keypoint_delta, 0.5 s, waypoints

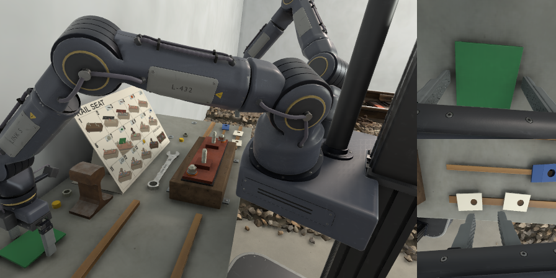R 168 366 1125, -1 100 0, 8 0 100, 33. L -384 494 426, 0 100 0, 94 0 -35, 108. Base. Camera 514, 3 42 91, 100 -8 0

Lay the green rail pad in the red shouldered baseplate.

R500500500 L500500500463500515537500487 B500500500
